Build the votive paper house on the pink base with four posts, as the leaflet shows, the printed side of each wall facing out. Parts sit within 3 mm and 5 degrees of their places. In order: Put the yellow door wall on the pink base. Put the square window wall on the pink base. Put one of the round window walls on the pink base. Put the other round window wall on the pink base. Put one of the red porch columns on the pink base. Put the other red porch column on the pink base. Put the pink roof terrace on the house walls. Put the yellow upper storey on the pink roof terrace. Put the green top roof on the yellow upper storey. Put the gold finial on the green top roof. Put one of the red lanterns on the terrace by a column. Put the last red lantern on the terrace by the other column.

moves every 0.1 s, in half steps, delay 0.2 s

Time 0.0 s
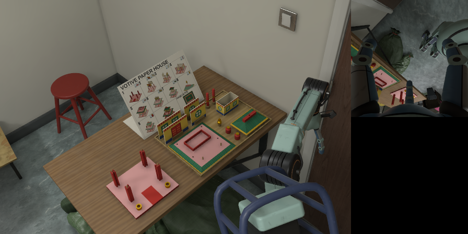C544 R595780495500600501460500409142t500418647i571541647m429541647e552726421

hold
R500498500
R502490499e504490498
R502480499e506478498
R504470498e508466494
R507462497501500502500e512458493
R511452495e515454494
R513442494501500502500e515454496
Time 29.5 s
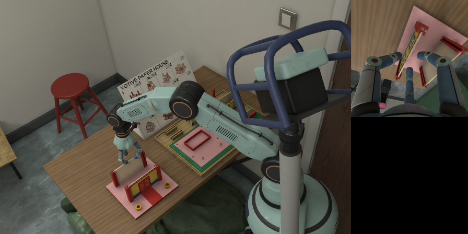C544 R417805514497600499550501413039t500473647i524514647m477514646e490702482

R566486574502572499500
R562494569501572497500
R561496565501572497500
R560498564501572497500
R557498563502572499500
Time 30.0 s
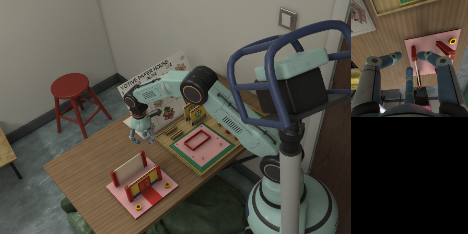C544 R435801533498600502485501401039t500473647i524514647m477514646e499696490

R557500563500572500500
R555500562499570498500
R555502562501572497500
R554502560501572497500
R556500559501570497500
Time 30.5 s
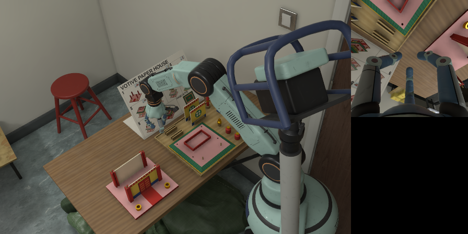C544 R451800550500600502426502433039t500473647i524514647m477514646e506695498

R557498563502572499500
R555498563500572500500
R558500564499572498500
R561502567499572498500
R563500571500572500500
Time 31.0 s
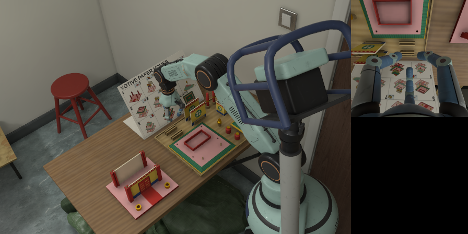C544 R467800567503600501400503495039t500473647i524514647m477514646e512698507

R569502575500572500500
R570506577499570498500
R566516572499562498500
R557526563502552499500
R537532541502534499500
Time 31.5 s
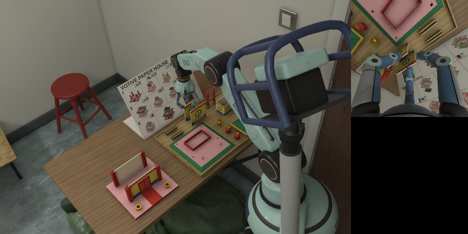C544 R485801587503600497419504558039t500473647i524514647m477514646e520706519

R517530519502518499500
R504520505
hold
R500500500500500500500
hold
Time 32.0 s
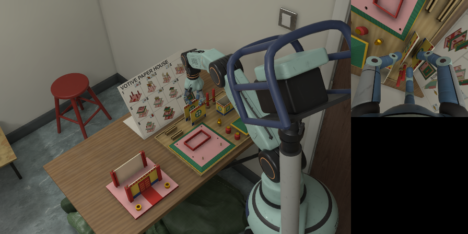C544 R492808594503600497434504575039t500473647i524514647m477514646e522711523

hold
R499510498t500506500i495497500m503498501
R501522497501500502500
R502532499t500506500i495497500m504498500
R502536499t500506500i495497500m505497500
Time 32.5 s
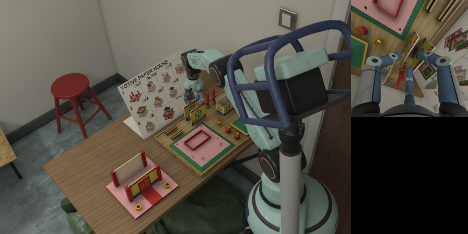C544 R492810594502600497434504575032t500477647i521512647m478513647e522712523

R500534500t500506500i495497500m505497500
R499526498t500506500i495497500m505497500
R500514500t500506500i495497500m505497500
Rt500506500i495497500m505497500
Rt500506500i495497500m505497500
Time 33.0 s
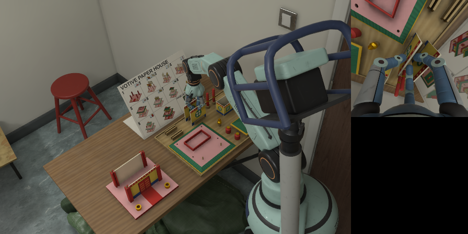C544 R492817594502600497434503575017t500485647i515508647m484509647e521715525

Rt500506499i495497499m505497499
Rt500500499i499499499m506497499
Rm506496499
hold
Rt500513494i486492492m511493492
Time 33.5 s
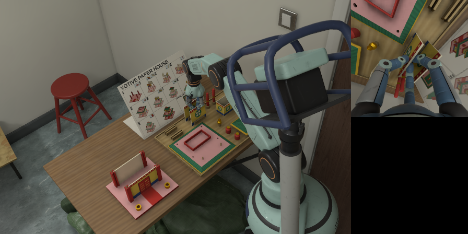C544 R492817594502600498434503575007t500489647i510507647m491507647e522715525

R500498500t500524487i474485482m522486482
R500484500t500530480i469481472m528481472
R499468498500498500500i472481474
R493450490500492500500
R483438477500484500500i473480475
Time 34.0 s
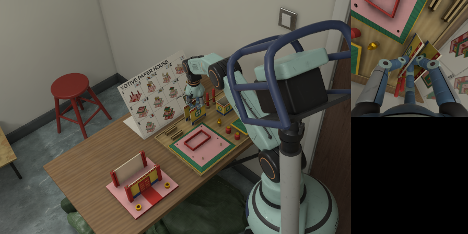C544 R492815594502600497434503575000t500492646i505505645m495505645e522713524

R468436455500474500500t500527481i474480475
R455444435500468500500
R451452427500464500500
R451462427500462500500m526480474
R453468431498460501500
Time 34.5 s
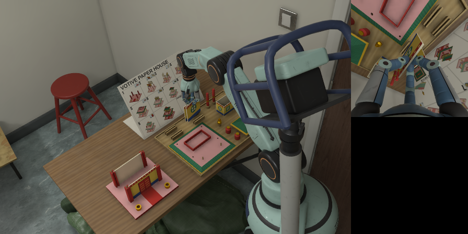C544 R484800583502600499419502559000t500492646i505505645m495505645e519699513

R455472435498462501500
R455476436500462500500i474479475
R458478437500462500500
R459480439498462501500
R458480437498460501500
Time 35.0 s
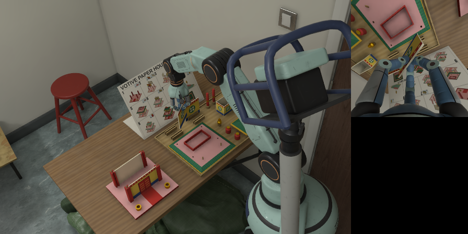C544 R470791563502600500403502522000t500492646i505505645m495505645e515690501

R458482437500462500500i475478475m525479474
R459484439500462500500
R456482438498462501500
R455484436498462501500
R455486435498462501500
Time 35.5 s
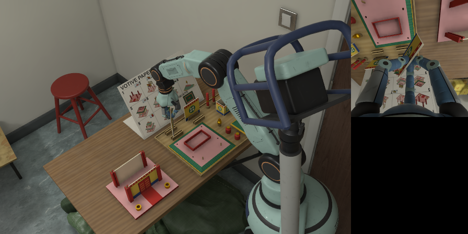C544 R460787547502600501401502489000t500491646i505505645m495505645e512685491

R453486431498462501500
R451486427500462500500i476478476m525479476
R450488424500462500500
R446490421498462501500
R446494421498466501500
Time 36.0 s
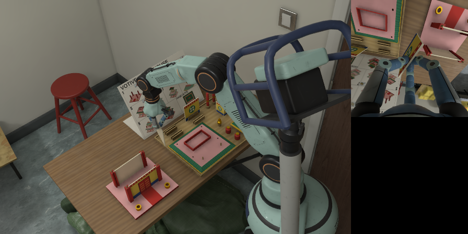C544 R445783526501600502413502451000t500491646i505505645m495505645e509682482

R458502437500474500500
R470512456500482500500
R484522478498492501500i477478476m524479476
R496528495
R500518500
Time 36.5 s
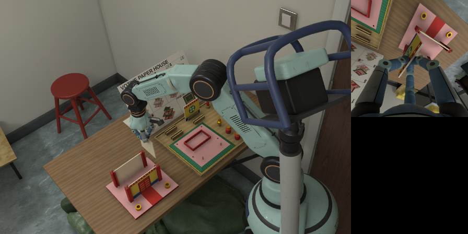C544 R436784512501600502425502434000t500491646i505505645m495505645e504684476

R500506500
hold
hold
R503512501499500503500t500528480i478477477m523479477
R504520500
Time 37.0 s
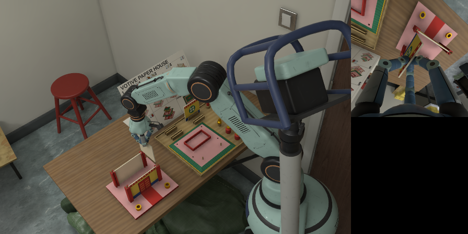C544 R435787512501600501425501434000t500491646i505505645m495505645e503684477

R504520500499502503500
R501514502
R500516500500500500500
R500516500
R500510500
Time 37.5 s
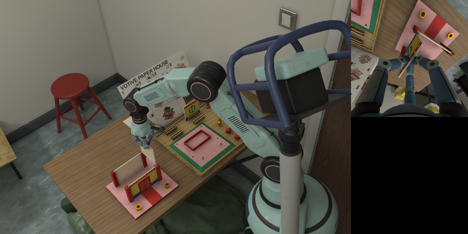C544 R436792512499600500425499434000t500491646i505505645m495505645e503685477

Ri479476478m522478478
hold
hold
R500516500
R500536500
R500556500
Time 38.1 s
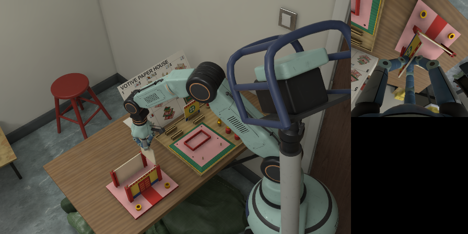C544 R436796512499600500425500434000t500491646i506504645m495504645e502686478

R500568500
R500574500
R499570498i480476478m521478478
R499554498
R500536500
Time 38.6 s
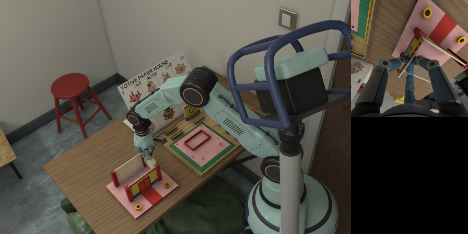C544 R436812512499600500425500434000t500491646i506504645m495504645e495694481

R502518499
hold
Rt499529479i481476479m520478479
hold
Rt500523485i482483484m518486485
Rt500508496i495493496m506494496
Rt500499500i501500500m499500500
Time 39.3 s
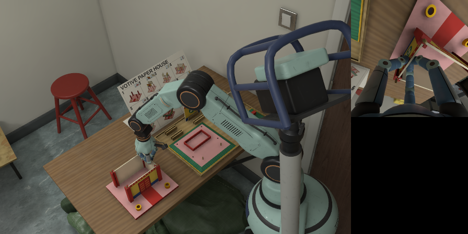C544 R436817512499600500425500434000t500490646i506505645m494505645e494697482

Rt500497500i503501500m497501500
Rt500496500i504502500m496502500
R500502500t500484499i516508500m483509500
Rt500482499i518509501m482509500
Rt500489500i513506502m487506501
Ri505503501m495502501
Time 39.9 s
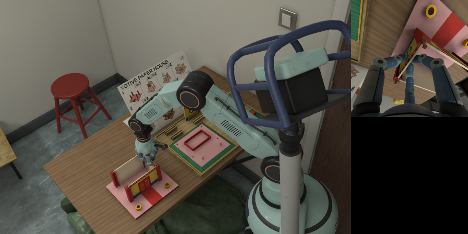C544 R436817512499600500425500434030t500475646i519511645m481512646e494697482

hold
R500498500t500501500
R500484500498502501500
R502466504498504501500
R510448519500512500500
R522438541502522499500
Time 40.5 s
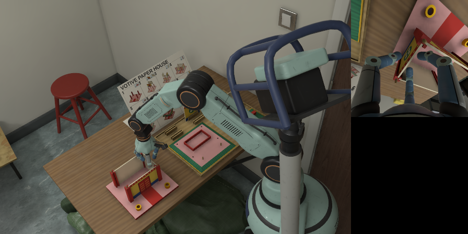C544 R436813512499600500424499435039t500472646i524514646m476514647e495695481

R532448565502530499500
R541464580499536498500
R542480584499538498500
R541488580501538497500
R539494577501538497500
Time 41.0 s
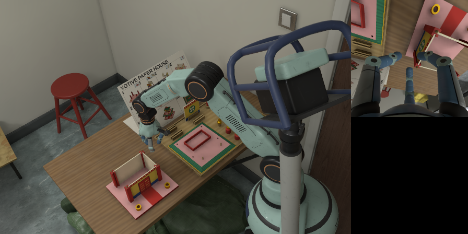C544 R444802527499600500410499456039t500472646i524514646m476514647e503690487

R539496575502538499500
R539498575502538499500
R537498571501538497500
R536500569499538498500
R536502569500538500500
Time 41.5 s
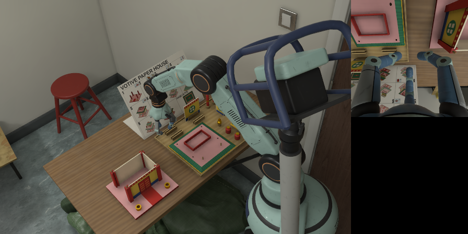C544 R455800548501600500400501491039t500472646i524514646m476514647e507693497

R537500571502538499500
R537500571501538497500
R537500571499538498500
R538500573500538500500
R539500577502538499500
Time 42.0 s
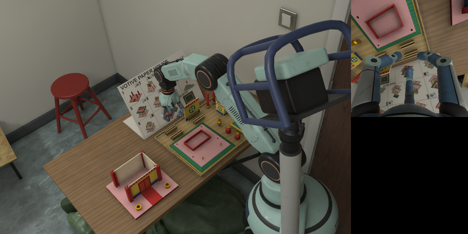C544 R465800567502600499404502527039t500472646i524514646m476514647e511699507

R539500577501538497500
R541504580499538498500
R543508586500538500500
R543516586500534500500
R539524577500528500500
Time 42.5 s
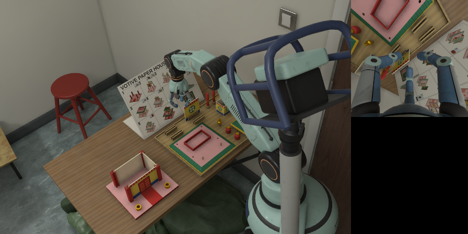C544 R477800588503600498420504560039t500472646i524514646m476514647e516712520

R526532552502520499500
R512532523502510499500
R502520506502504499500
R500506500
hold
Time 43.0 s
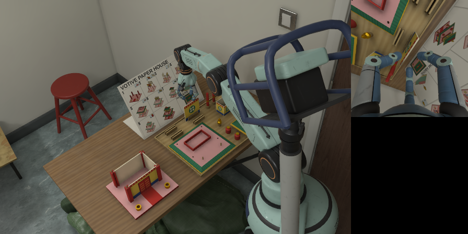C544 R484807602503600497433504575039t500472646i524514646m476514647e519726528

hold
R501510502t500505500i496497500m504498500
R501522502
R503534501501500502500t500505500m504498500
R502538499t500505500i496498500m504497500
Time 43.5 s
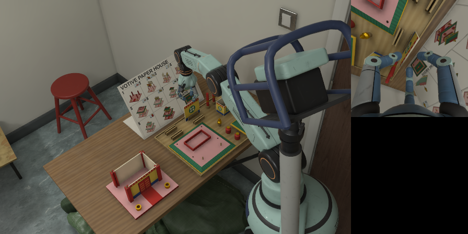C544 R484809603503600497434504575035t500475646i522513646m478513647e519727528

R500534500t500505500i496498500m504497500
R500526500t500505500i496498500m504497500
R500514500t500505500i496498500m505498500
Rt500505500i496498500m505498500
Rt500505500i496498500m505498500
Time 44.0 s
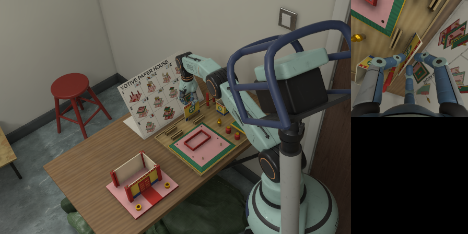C544 R484817603502600498434503575021t500483646i516510646m484509647e519730529

Rt500505500i496497500m505497500
Rt500505500i496497500m505497500
Rt500505500i496497500m505497500
Rt500499500i495497500m500499500
Ri495497499m499499499
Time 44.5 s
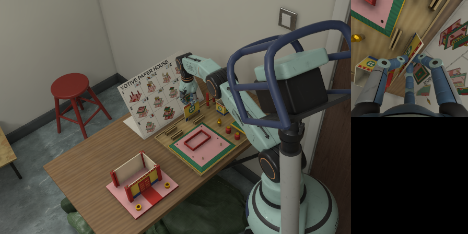C544 R484817603502600498434503575008t500489647i511507647m490507647e519730529

R500500500i494496499
R500486500t500507497i493496496m507495496
R500470500t500518491i482489487m521488487
R495454493500504500500t500527483i473483475m530483476
R488444481500510500500t500528480i471481471m531481472
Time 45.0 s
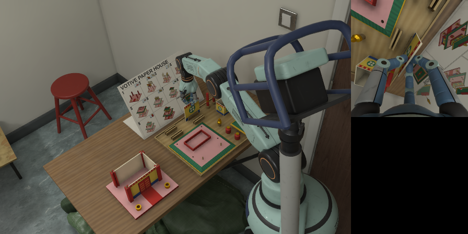C544 R484815603502600498434503575003t500489647i506505646m492505646e519728529

R471442458500516500500i471481472
R457444436500522500500t500527481
R449452422500526500500t500527482i471481472
R447460416500528500500
R445468417500530500500
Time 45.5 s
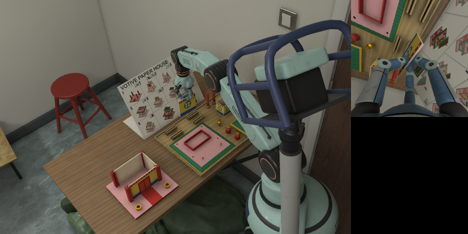C544 R477801592501600498445502583000t500491646i504504645m494504645e516711519

R445472417498532501500
R443472413498534501500
R443472413500534500500
R444474415500536500500
R445476417498536501500
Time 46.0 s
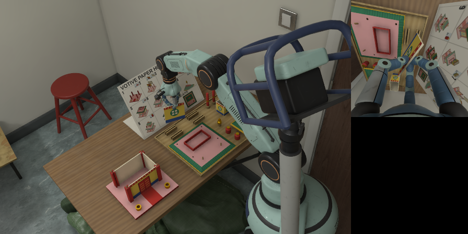C544 R462793569500600498472502596000t500491646i504504645m494504645e510697505

R446478419498536501500
R446478419500536500500
R445478417500536500500
R445482417498536501500
R445482417498536501500
